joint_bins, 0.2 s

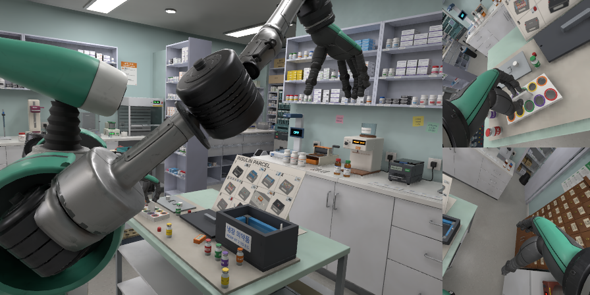R joints 134 17 -81 45 -95 99 -152, 568 -135 556, 0 0 -100, 100 0 0, 96, tips 15 -12 123, 21 106 124, 4 106 125, -13 107 122, -28 104 102. L joints 91 119 -100 100 86 -40 5, 312 648 79, 0 0 -100, -92 -38 0, 17, tips 15 -31 124, 24 -63 125, 6 -64 124, -10 -40 66, -21 -39 59. Torso joints 285. Base. Camera 96 -665 523, 38 91 -15, 93 -38 4

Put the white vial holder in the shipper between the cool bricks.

128 128 128 128 128 128 128 255 128 128 128 128 128 128 128 128 128 128 128 128 128 128 128 127 127 125 127 127 132 129 19 128 124 127 128 129 128 128 129 128 128 128 127 128 129 127 128 128 128 128
